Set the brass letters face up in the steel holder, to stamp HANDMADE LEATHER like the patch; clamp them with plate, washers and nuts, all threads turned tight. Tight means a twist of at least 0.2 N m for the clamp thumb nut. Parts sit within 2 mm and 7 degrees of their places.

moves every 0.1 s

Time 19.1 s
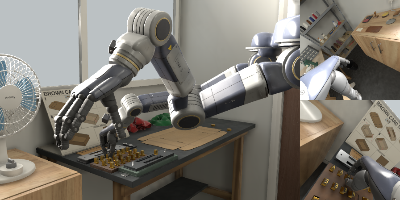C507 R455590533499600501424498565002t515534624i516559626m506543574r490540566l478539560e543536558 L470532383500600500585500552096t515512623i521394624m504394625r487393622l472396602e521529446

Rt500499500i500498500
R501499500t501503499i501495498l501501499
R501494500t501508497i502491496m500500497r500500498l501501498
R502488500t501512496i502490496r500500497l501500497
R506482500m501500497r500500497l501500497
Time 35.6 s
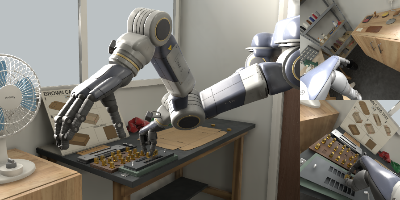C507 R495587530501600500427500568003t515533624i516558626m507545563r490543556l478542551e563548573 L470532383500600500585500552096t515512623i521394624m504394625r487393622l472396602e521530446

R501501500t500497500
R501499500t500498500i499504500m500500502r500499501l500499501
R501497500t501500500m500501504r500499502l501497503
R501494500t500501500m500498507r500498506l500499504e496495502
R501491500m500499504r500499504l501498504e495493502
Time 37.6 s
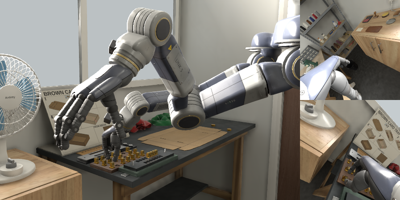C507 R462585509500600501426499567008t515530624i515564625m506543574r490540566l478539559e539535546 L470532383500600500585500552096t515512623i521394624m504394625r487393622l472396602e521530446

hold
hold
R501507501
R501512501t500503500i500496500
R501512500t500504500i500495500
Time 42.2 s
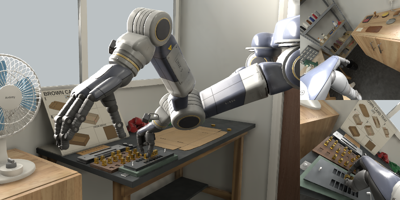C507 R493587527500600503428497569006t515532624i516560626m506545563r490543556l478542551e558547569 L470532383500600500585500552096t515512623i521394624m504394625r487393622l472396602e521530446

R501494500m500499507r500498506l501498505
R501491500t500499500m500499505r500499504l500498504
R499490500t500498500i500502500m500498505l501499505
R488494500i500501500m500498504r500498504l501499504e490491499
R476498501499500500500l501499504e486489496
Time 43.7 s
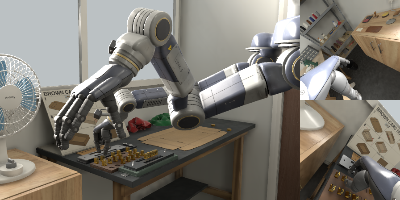C507 R450585527499600501426499568008t515530624i516563626m507543574r490540566l479539559e538531551 L470532383500600500585500552096t515512623i521394624m504394625r487393622l472396602e521530446

hold
R502501500500500500500
R501502500
R501507500
R501512500t500503501i500495500
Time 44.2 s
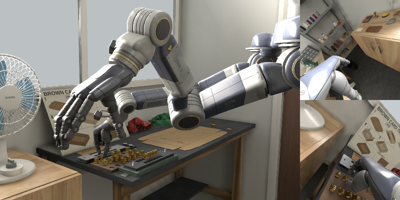C507 R450587527499600501426499567008t515530624i516563626m507543574r490540566l479539559e538532551 L470532383500600500585500552096t515512623i521394624m504394625r487393622l472396602e521530446

R501512500t500504501i500494500
R501509500t500505500i501494500
R501505500t500506500i501494500
R501503500t500502500
R501501500t500505498i500495498
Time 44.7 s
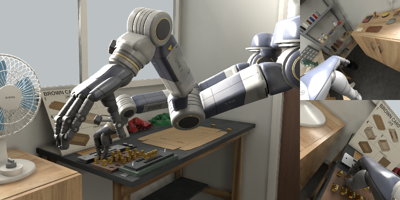C507 R450590527499600501426499567001t515534625i516557627m507543574r490540566l479539559e538533550 L470532383500600500585500552096t515512623i521394624m504394625r487393622l472396602e521530446

R501499500t501509497i501491496m500500497r500500497l500501498
R501494500t501513495i502488495l501500497
R501488501t501512496m500500497r500500497l501501497
R506481500t501512496m500500497r500500497l501501498
R513477499m500500497r500500497l500500498
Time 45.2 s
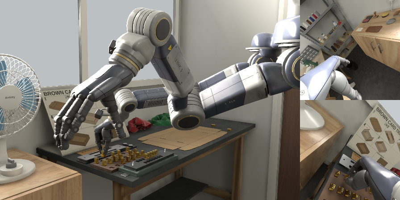C507 R452583527499600501426499567000t515535624i516556626m507544569r490540562l479540556e538532551 L470532383500600500585500552096t515512623i521394624m504394625r487393622l472396602e521530446

R527482497m500500497r500500497l500500498e508501520
R541490495500501500500e515509524
R551497494m500500497r500501497l500501498e520516523
R554500494500501499500e521517520
R551501494500501499500m500500497r500501498l500501498e520516516
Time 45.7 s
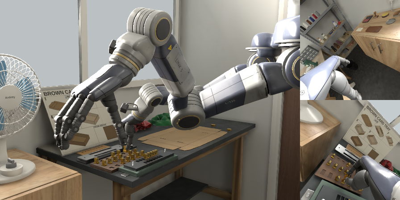C507 R476579524499600501427498568000t515535624i516556626m507544565r490541558l478541553e547538564 L470532383500600500585500552096t515512623i521394624m504394625r487393622l472396602e521529446

R545501495e518514511
R535502496e513511507
R525504497500501499500m500501498r500501499l500501499e509508504
R514508499
R505511500
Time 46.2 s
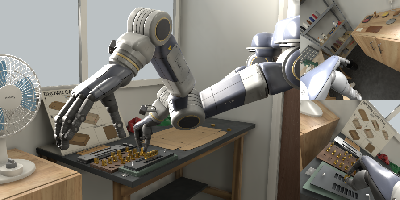C507 R490581523499600501428499569000t515535624i516556626m507545562r490542556l478542551e554544568 L470532383500600500585500552096t515512623i521394624m504394625r487393622l472396602e521529446

R502512501
R502511501
R501507501
R501503500
hold
hold
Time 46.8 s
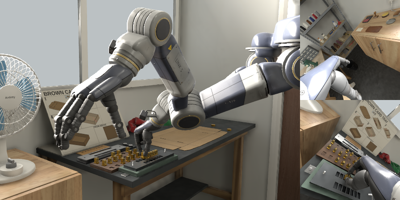C507 R490585524499600501428499569000t515535624i516556626m507545562r490542556l478542551e556546568 L470532383500600500585500552096t515512623i521394624m504394625r487393622l472396602e521530446

R501501499502499501500
R501501499503498501500
R501502499
R500503500
R501504500
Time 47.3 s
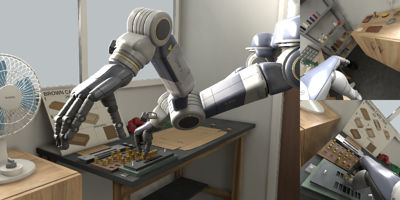C507 R490585523499600504427497568000t515535624i516556626m507545562r490542556l478542551e556546567 L470532383500600500585500552096t515512623i521394624m504394625r487393622l472396602e521530446

R501504500
hold
Rt503512497r499501499
hold
hold
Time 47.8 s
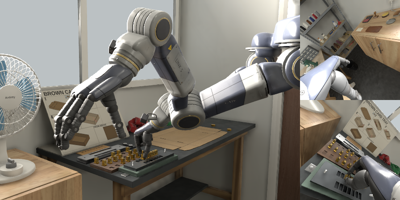C507 R490586523499600503427497568000t516535625i516556626m507545562r490543556l478542551e556546567 L470532383500600500585500552096t515512623i521394624m504394625r487393622l472396602e521530446

R501502500t501506498i501494498
Rt499500500i500499500
R501502500t500498500i500501500r501500500
R501502500t500497500i500503500
R501501500t500497499i500504499
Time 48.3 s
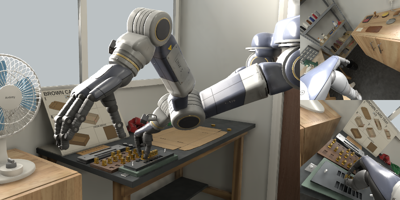C507 R490587523499600503427497568004t516533625i516558626m507545562r490543556l478542551e556546567 L470532383500600500585500552096t515512623i521394624m504394625r487393622l472396602e521530446

R501499500t500497500
R501497500t500499500i499503500m500500502r499499502l501498502
R501494500m500499507r500498506l500499503
R501491500m500499505r500499504l500498505
R499490501t500499500i500502500m499499507l500499504e495493502
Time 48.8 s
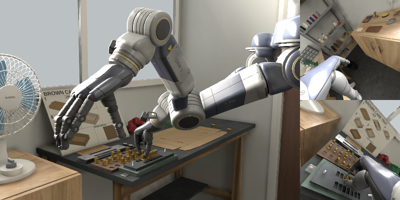C507 R490584523498600503427497568007t515531625i515562625m507544568r490541560l478541554e555546567 L470532383500600500585500552096t515512623i521394624m504394625r487393622l472396602e521530446

R493494506m499500505r500498503e496492504
R486499512m500500505r500498504l500500502e498494505
R479500519499500500500e499493506
R474500524m500500502l500500502e498492506
R470500527r500501502l501499502e496490505
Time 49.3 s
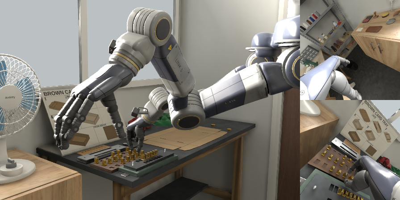C507 R481583531499600503427497568009t515530625i516564625m506543574r490539564l478540558e554541570 L470532383500600500585500552096t515512623i521394624m504394625r487393622l472396602e521529446

R470501527500499501500e495490504
R472503524499499501500
R476506521
R482505516
R488503512500499501500
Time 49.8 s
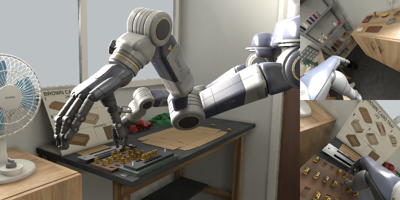C507 R466584543499600502426498567009t515530625i516564625m506543574r490540566l479539559e551538570 L470532383500600500585500552096t515512623i521394624m504394625r487393622l472396602e521530446

R494502506
hold
hold
R502506499
R503512499t500505500i500496500
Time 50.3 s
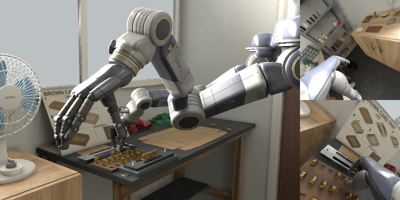C507 R464586545498600502426498567009t515530625i516564625m506543574r490540566l479539559e551538570 L470532383500600500585500552096t515512623i521394624m504394625r487393622l472396602e521530446

R502512499i500495500
R501509500t500505500i500495500
R501505500t499505500i500495500
R501503500t499505500i500495500
R501501500t500502499i500497499
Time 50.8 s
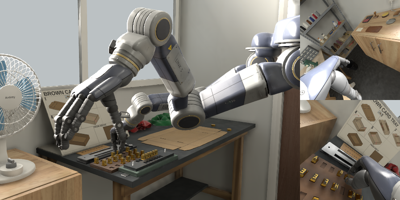C507 R464590545498600502425498567000t515536625i516559626m506543574r490540566l479539559e552540569 L470532383500600500585500552096t515512623i521394624m504394625r487393622l472396602e521530446

R501499500t501506497i501494497m500500499r500500499l500500499
R501494500t502510496i502490496m500500497r500500497l500500497
R501488499t502512496i502489496l501500497e497492503
R504483497m500500497r500500497
R508480493500501500500m500500497r500500497l501501498
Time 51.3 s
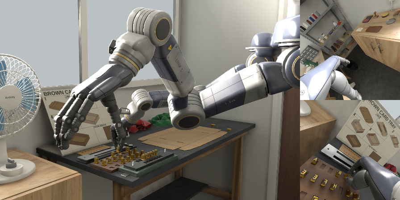C507 R465585544498600502425497567000t515536624i516557625m506544571r491540563l479539557e551537570 L470532383500600500585500552096t515512623i521394624m504394625r487393622l472396602e521529446

R515483484m500500497l500500498
R523488475m500500497r500500497l500500498
R529494468m500500497l500500498e500505496
R531499466500501500500m500500497r499500497l500501498e499506494
R529501468e498507491
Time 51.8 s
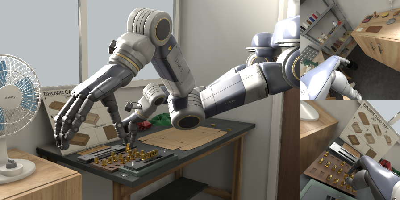C507 R478579530498600501427497568000t515536624i516557625m506544566r490540559l479540553e552539569 L470532383500600500585500552096t515512623i521394624m504394625r487393622l472396602e521530446

R526501471500501499500m500500497r500501498l500501498e497506490
R521502477
R515503485
R508507493m500501499r499502499l500501499
R504510498
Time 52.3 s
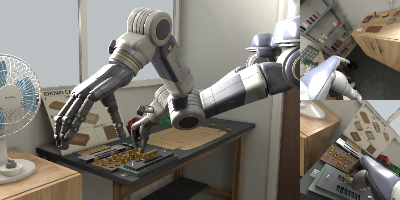C507 R488580520498600502427498569000t515536624i516557625m506544563r490541557l478541551e551543565 L470532383500600500585500552096t515512623i521394624m504394625r487393622l472396602e521530446

R502511501
R501511502
R501507501
hold
hold
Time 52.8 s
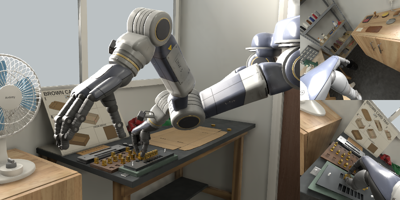C507 R488584520499600501427498568000t515536624i516557625m507545563r490542556l478542551e553545565 L470532383500600500585500552096t515512623i521394624m504394625r487393622l472396602e521530446

R501502500501498500500
R501503500502496500500
R501503500502497500500
R501503500
R501503500
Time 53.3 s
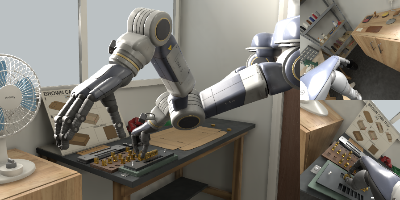C507 R488586520499600504424497565000t515536624i516557625m507545563r490542556l478542551e553545565 L470532383500600500585500552096t515512623i521394624m504394625r487393622l472396602e521530446

R501504500
hold
hold
hold
R501501500t501506498i501495498
R501502500t499500500i500499500
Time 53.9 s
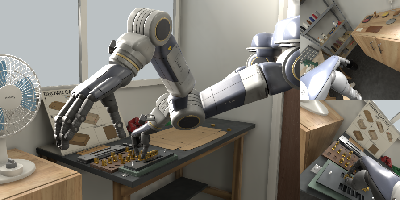C507 R488587520499600504425497566000t515536624i516558625m507545563r490542556l478542551e553545565 L470532383500600500585500552096t515512623i521394624m504394625r487393622l472396602e521530446

R501502500t500498500i500501500
R501502500t500497500i499502500
R501501500i500503500
R501499500
R501497500t500498500i500502500m500498503r500500503l500499503
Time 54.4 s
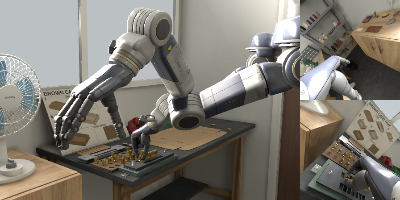C507 R488587520499600504425497566005t515533624i516561625m507545563r490542556l478542551e554545565 L470532383500600500585500552096t515512623i521394624m504394625r487393622l472396602e521530446

R501494500m500498505r500499504
R501491500i499501500m500499507r501497504l501498506e496493502
R499490500t500498500i499502500r500499505l500499504
R489493500r500500504l500500503
R478498500m500500502r500501503l500500502
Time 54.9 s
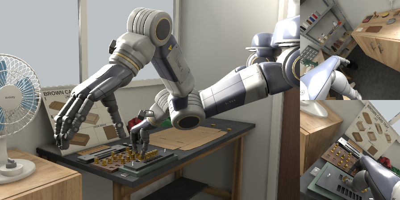C507 R486583520499600504425497566008t515530624i515564625m507543570r490540563l478540557e551542565 L470532383500600500585500552096t515512623i521394624m504394625r487393622l472396602e521530446

R466501501499499501500m500500502r500500502
R457501502m500500502r500500502l501500501e482486487
R457502502m500500502l501500501e481484484
R461503501r500500501e484487483
R470505501499499501500m499501501e488491485
